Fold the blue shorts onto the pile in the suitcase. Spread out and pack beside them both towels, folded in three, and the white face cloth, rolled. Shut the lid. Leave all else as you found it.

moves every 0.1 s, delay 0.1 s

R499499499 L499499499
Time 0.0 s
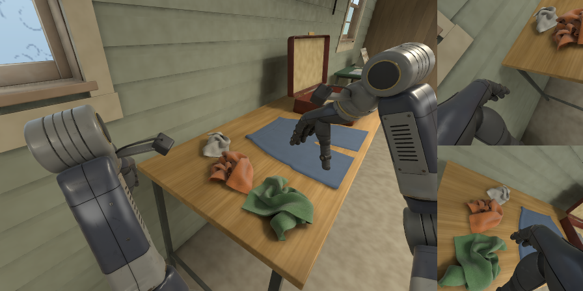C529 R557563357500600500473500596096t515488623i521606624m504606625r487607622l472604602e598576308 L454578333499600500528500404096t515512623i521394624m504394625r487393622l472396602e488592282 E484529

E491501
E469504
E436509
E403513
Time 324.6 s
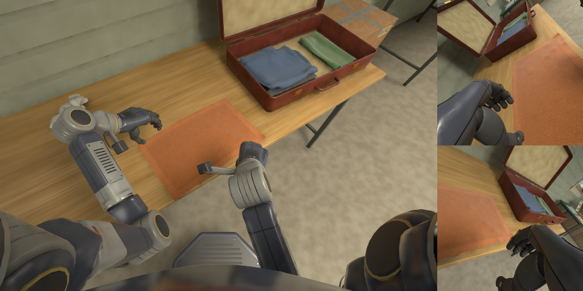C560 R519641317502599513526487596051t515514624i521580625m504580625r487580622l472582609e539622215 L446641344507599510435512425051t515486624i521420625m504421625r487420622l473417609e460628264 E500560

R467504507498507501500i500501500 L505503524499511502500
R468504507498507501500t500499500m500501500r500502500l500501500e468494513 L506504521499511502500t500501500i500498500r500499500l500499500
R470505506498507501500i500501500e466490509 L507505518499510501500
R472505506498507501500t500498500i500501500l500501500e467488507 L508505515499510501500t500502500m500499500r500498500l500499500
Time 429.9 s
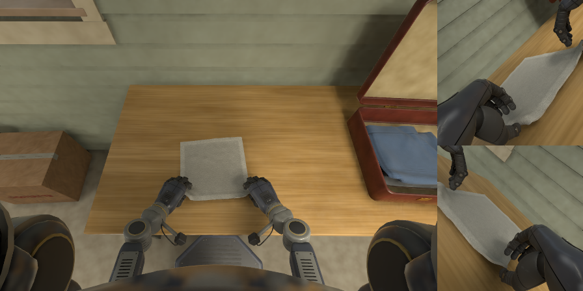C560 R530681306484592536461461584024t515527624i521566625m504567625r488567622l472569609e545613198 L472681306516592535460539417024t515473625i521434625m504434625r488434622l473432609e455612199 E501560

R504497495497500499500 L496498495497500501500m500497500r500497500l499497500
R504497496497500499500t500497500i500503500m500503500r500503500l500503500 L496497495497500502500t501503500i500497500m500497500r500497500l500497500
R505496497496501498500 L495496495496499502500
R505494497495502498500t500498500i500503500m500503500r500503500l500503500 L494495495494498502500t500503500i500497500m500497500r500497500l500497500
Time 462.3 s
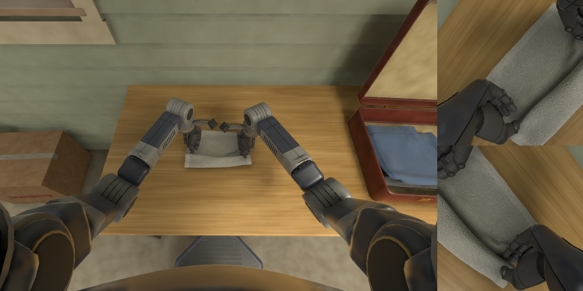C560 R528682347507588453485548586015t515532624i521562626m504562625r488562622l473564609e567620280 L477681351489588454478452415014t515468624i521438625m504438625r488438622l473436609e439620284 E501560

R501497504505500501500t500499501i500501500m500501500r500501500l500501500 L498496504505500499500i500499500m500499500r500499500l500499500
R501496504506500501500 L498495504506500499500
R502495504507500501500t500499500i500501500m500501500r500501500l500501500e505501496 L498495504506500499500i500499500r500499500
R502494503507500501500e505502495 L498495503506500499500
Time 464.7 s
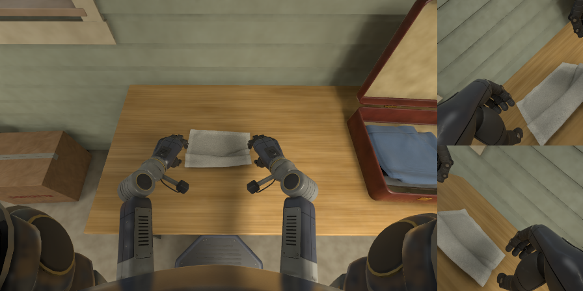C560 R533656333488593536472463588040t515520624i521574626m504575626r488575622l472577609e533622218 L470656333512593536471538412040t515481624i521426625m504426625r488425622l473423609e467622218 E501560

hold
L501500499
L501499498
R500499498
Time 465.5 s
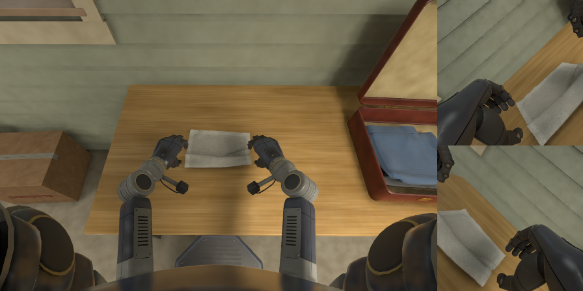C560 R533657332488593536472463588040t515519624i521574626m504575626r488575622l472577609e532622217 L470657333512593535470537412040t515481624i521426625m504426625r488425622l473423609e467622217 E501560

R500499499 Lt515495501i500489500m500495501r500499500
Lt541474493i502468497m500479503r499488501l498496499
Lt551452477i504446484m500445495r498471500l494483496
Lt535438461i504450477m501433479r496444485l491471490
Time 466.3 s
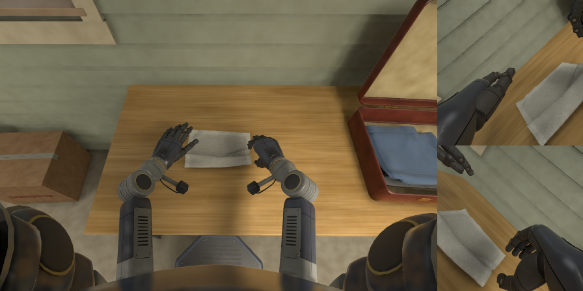C560 R533656332488593535472463588040t515519624i521574626m504575626r488575622l472577609e532622217 L470657333512593535470537412029t560398575i526359599m505349605r483362605l461380589e467622217 E501560

Lt497499501r499494493l499497496
Rt515506500i500510500m500505501r500501500 Lm500499498l499498497
Rt541527492i502535495m500526503r499512501l499504500 Lt499499499
Rt551548477i504554483m500549497r498529500l495515497 Lt499499499l500498497
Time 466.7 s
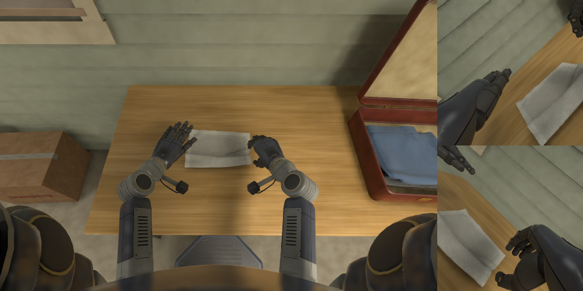C560 R533656332488593535472463588042t525522625i521581626m504578626r487576622l472577609e532622217 L470657333512593535470537412030t556397576i527356597m504347603r482356597l460379588e467622217 E501560

Rt535562461i505551476m501562482r496556485l492528491 Lm500499498l500498497
Rt503559456i503529481m501551473r496551480l490536481 Lt501500500m500498497
Rt486538472i501511490r498530483l493528481
Rt489516488i501507492m500510490r499510492 Lt499500500
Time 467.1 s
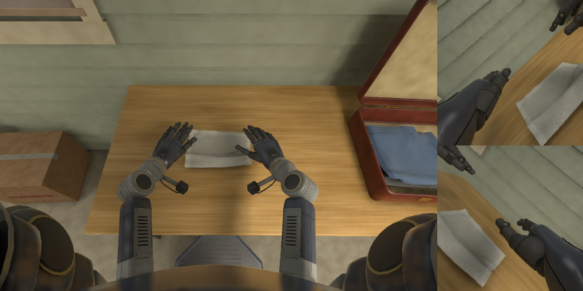C560 R533656332488593535472463588035t568593581i526637603m504648608r483635607l462612596e532622217 L470657333512593535470537412029t556396575i527356597m504349605r482355597l461380588e467622217 E501560

Rt494505497r500507493l499506493 Lt497499500
R500500499t495503499r499506493l499503497 Lt499500500
R500501500499501500500t495502500 L501502498t499499500
R500503501497501499500t497501501 L502504496500499500500t501500500
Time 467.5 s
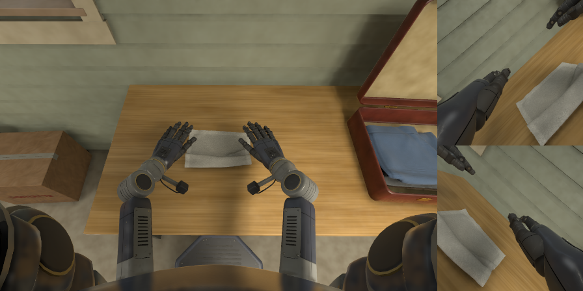C560 R533657332488593535472463589030t556603575i527643597m504653602r482644598l460623585e532622217 L470657332512593535470537412028t555396575i527356597m504349605r482355597l461380588e467622217 E501560

R500504501496501499500t499501500 L502506495
R499505501496501499500 L502507495
R498506502495501499500 L503508495500499500500
R499507502494502499500t501500500 L503509494t501500500
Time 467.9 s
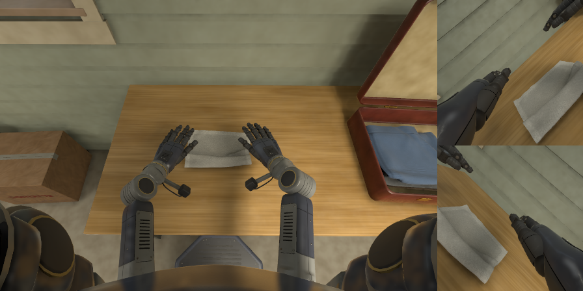C560 R533659333490595530473469591029t555604575i527643597m504653602r482645597l460623585e533623219 L471660331512593535471537412028t555396575i527356597m504349605r482355597l461380588e467621215 E501560

R500509502494502498500 L503511493499499500500
R500510502494502498500 L503511493t501500500
R499512502494502498500 L504511493500499501500t497499500
R499513503494502498500t499501500 L505512492500499501500
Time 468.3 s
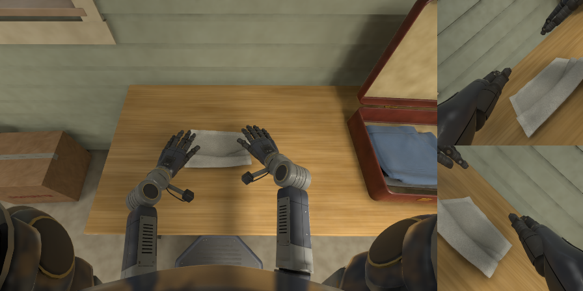C560 R533663334494598521475478594030t557603575i527643597m504653602r482645597l460623585e534625223 L472665328511593535473537411029t556396574i527356597m504349605r482355597l461380588e468619213 E501560

R499514503493502498500 L505512492499499500500t499500500
R500514502493503498500 L504512492499498500500t501500500
R499515502493502498500 L504512492
R498516502493502498500 L504512492500499500500t501500500
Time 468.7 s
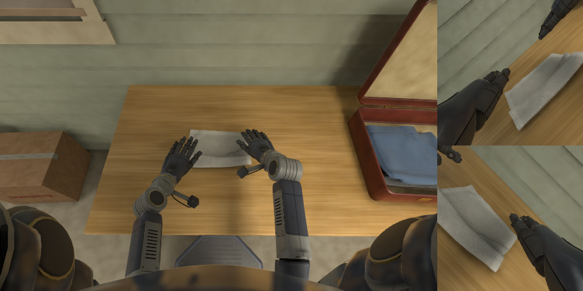C560 R532670335497599510478489597029t556604574i527643596m504653602r482645597l460623585e538627227 L474670325510593534475536410028t555396574i527356597m504349605r482355597l461380588e468618210 E501560

R499516502494502498500 L504512493
R499515502494502499500 L504511493499499500500t501500500
R499516501494502499500 L503510493t499500500e504497497
R500516501495502499500 L503509494500499501500e502498497
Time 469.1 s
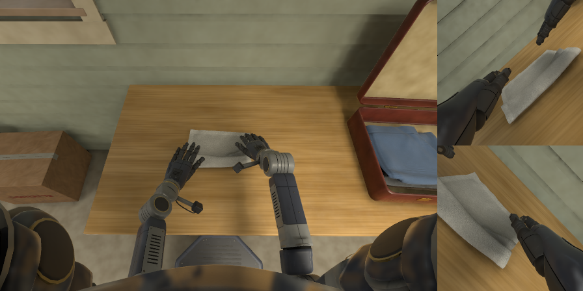C560 R532678336500600499481501598029t556604574i527643596m504653602r482645597l460623585e547630234 L476676322509594533476535409029t557396574i527356597m504349605r482355597l461379588e468617208 E501560

R500515501496501499500 L503509494t497499500e499499497
R499514501496501499500 L503508494500499500500t501500500e498499498
R498512500497501499500 L502506495t500499500
R499510500497501500500 L502505496t502501500
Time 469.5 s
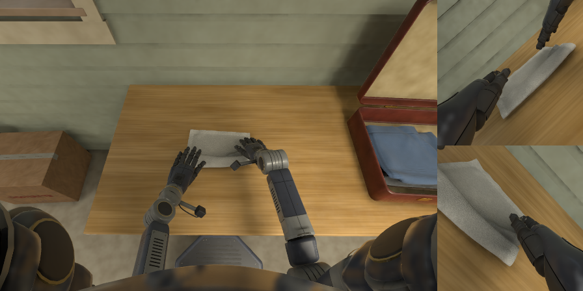C560 R532684336501600493483507598029t556604574i527643596m504653602r482645597l460623585e552630238 L477679320509594533477535409028t556396575i527356597m504349605r482355597l461379588e467616207 E501560

R499505500
Lt499500500
Lt499500500
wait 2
R500500499
R500501499 L500500499
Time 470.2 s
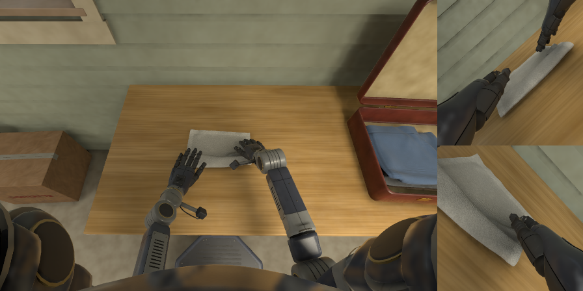C560 R532686336501600491484509598029t556604574i527643596m504653602r482645597l460623585e555631240 L478680319509594534477535409029t555396574i527356597m504349605r482355597l461379588e466616207 E501560

R500503499
R500504499
R500504500
R500503500
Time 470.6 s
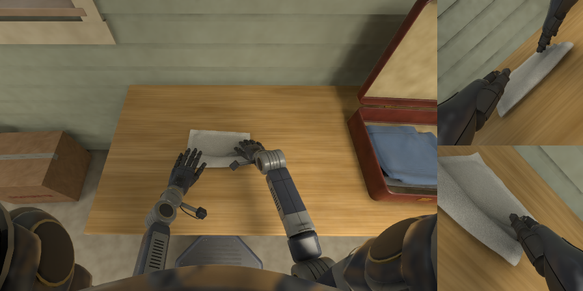C560 R532688336501600491484509598029t556604574i527643596m504653602r482645597l460623585e555630240 L478680319509594533477535409029t555396574i527356597m504349605r482355597l461379588e466616207 E501560

hold
R500501500
R500500501
R500500502 Ll499498497
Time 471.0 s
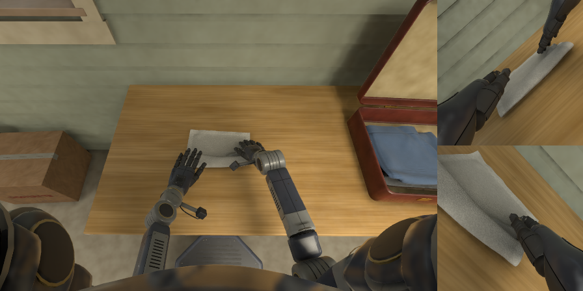C560 R532689337501600491484509598029t556604574i527643596m504653602r482645597l460623585e555631240 L478680319509594534477535409029t555396574i527356597m504349605r482355597l461379588e466616207 E501560

R500500503
R500500505
R499500506
R499499507e516499513
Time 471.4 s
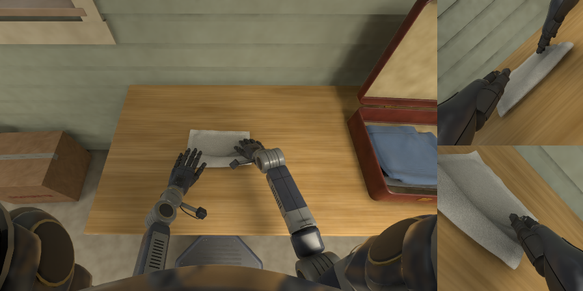C560 R532689339501600491484509598029t556604574i527643596m504653602r482645597l460623585e558631243 L478680319509594534477535409029t555396574i527356597m504349605r482355597l460379588e466616207 E501560

R499499506 Ll500498497
R501500506
R499500505
R500499505m500500501
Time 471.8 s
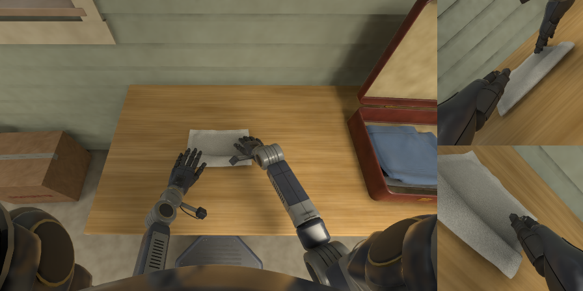C560 R532689342501600491483509598029t556604574i527643596m504653602r482645597l460623585e564630248 L478680319509594534477535409029t555396574i527356597m504349605r482355597l461379588e466616207 E501560

R500499504
R500499502
R500497501m501500500
R500494500m500501499
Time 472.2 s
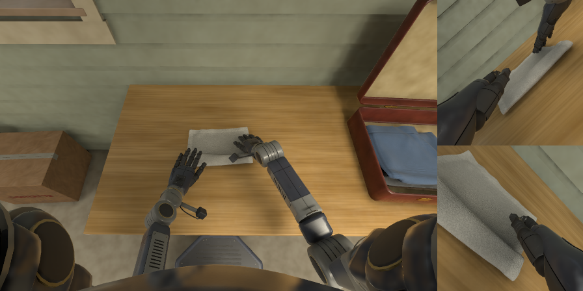C560 R532688344501600491483509598030t556604574i527643596m504654602r482645597l460623585e566629251 L478680319509594533477535409029t555396574i527356597m504349605r482355597l461379588e466616206 E501560

R499491500
R499491499501500500500
R500491498504499500500m500501499
R499491495505499501500
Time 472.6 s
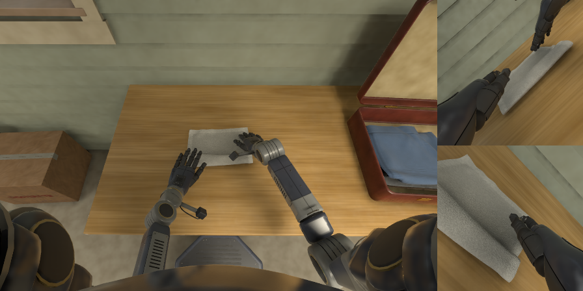C560 R531685344501600492484508598030t556604574i527643596m505655601r482645597l460623585e566629250 L478680319509594533477535409029t555396574i527356597m504349605r482355597l461379588e466616206 E501560

R498490493506499501500
R498490492506499501500
R499490491506500501500
R498492491505500501500
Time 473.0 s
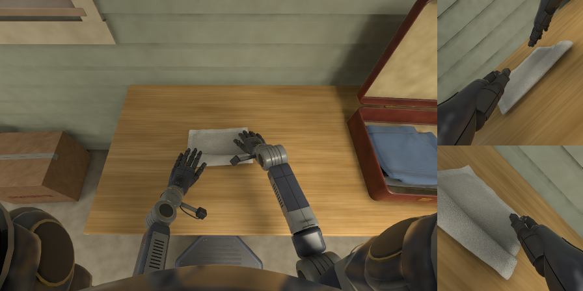C560 R531681342499600500482500598030t556604574i527643596m505655600r482645597l460623585e556631241 L478680319509594534477535409029t555396574i527356597m504349605r482355597l461379588e466616206 E501560

R498495491505499501500e463494480
R498497491506499501500
R498498490505500500500
R498500489505499500500
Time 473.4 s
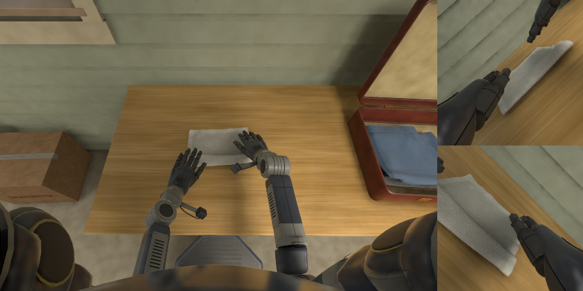C560 R530679339497600509481491598030t556604574i527643596m505655600r482645597l460623585e540628232 L478680319509594533477535409029t555396574i527356597m504349605r482355597l461379588e466616207 E501560

R498500489505499501500
R498500488504499501500
R498501488504499501500
R497501488505499501500
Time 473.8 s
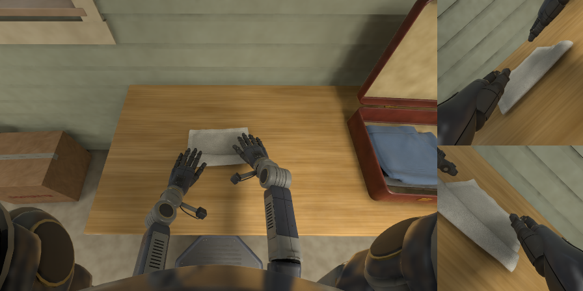C560 R529679334496599517480483596030t556604574i527643596m505655600r482645597l460623585e533624223 L478680319509594533477535409029t555396574i527356597m504349605r482355597l461379588e466616207 E501560

R497500487505499501500
R497501486504499501500
R497501485504499501500
R497501485505499501500
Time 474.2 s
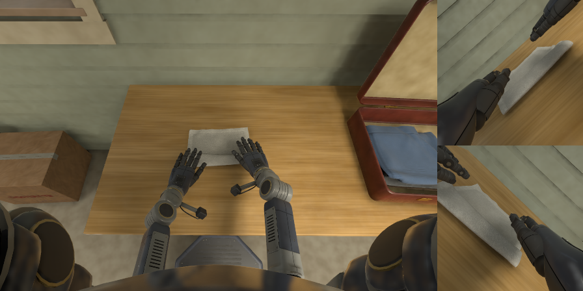C560 R528679329494597524479476595030t556604574i527643596m505655600r482645597l460623585e532621216 L478680319509594534477535409029t555396574i527356597m504349605r482355597l461379588e466616207 E501560

R496502485505499501500
R496502484505499501500
R496502483504499501500
R497502487503500501500
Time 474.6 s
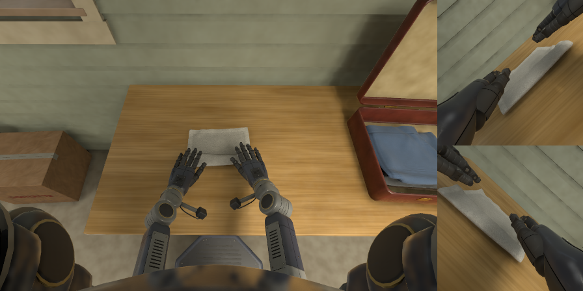C560 R526680323493595530478469592030t556604574i527643596m505655600r482645597l460623585e536619210 L478680319509594534477535409029t555396574i527356597m504349605r482355597l461379587e466616207 E501560

hold
hold
hold
hold
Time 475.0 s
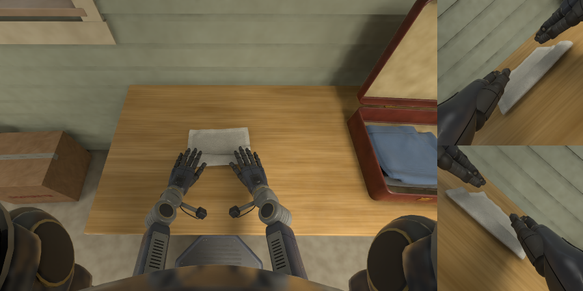C560 R525680320492594533478466592030t556604574i527643596m505655600r482645597l460623585e538618207 L478680320509594534477535409029t555396574i527356597m504349605r482355597l461379587e466616207 E501560

hold
R500500500
R500500501
hold
hold
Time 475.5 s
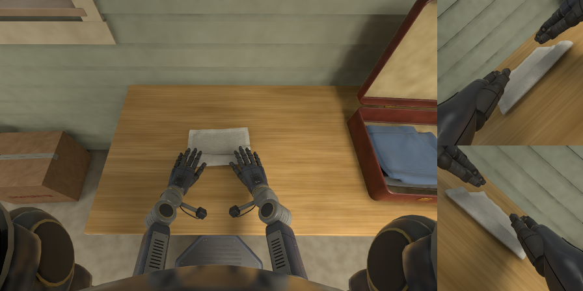C560 R525681321492594533478466592030t556604574i527643596m505655600r482645597l460623585e538618207 L478680320509594534477535409029t555396574i527356597m504349605r482355597l461378587e466616207 E501560

hold
R500507502501499500500 L502508503501499500500
R499515504502499500500 L504515507l499498497
R499518505503500500500 L505517508502499499500
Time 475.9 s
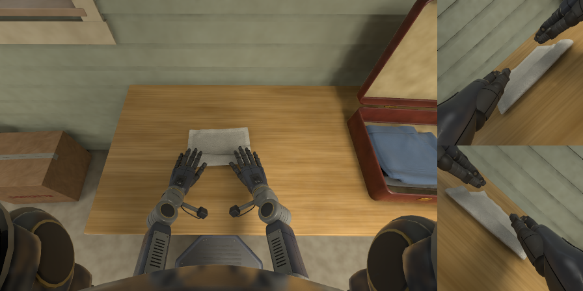C560 R525683322491594534478465591030t556604574i527643596m505655600r482645597l460623585e540619208 L478683321508594534478535409029t555396574i527356597m504349605r482355597l460378587e466617208 E501560

R499517506503500501500 L504516507503499499500
R499515505502499501500 L503515506503499500500l500498498
R499513504502499500500 L503513506502499500500
R500512503502500500500 L502511505502499499500
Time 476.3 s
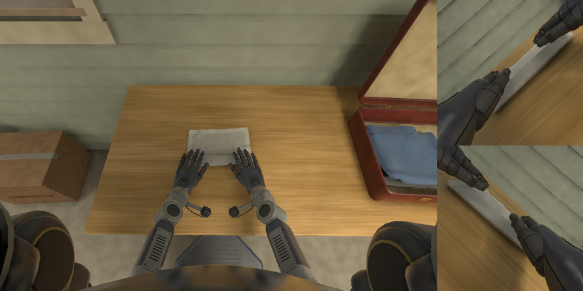C560 R525690324490592537477462590030t556604574i527643596m505655600r482645597l460623585e550623212 L480690324509592538479539410029t555396574i527356597m504349605r482355597l460378586e456621212 E501560

R500510503502500500500 L501510504502499499500l500498498
R500509503 L501509503501499500500
R500508503 L500507503
R500506502 L500506503
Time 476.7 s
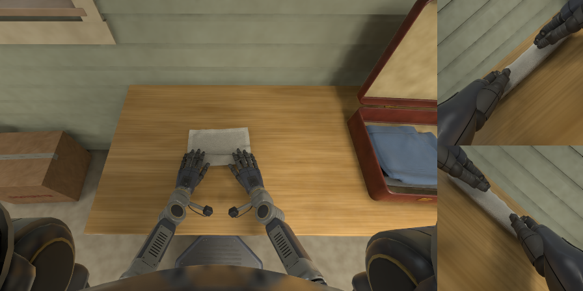C560 R525694326490592539477460589030t556604574i527643596m505655600r482645597l460623585e557625216 L481694326509591539481540411029t555396574i527356597m504349605r482355597l460376585e449624216 E501560

R500505502 L500506502
R500504502 L500504502
R500503502 L500503502
R500501503 L500501503
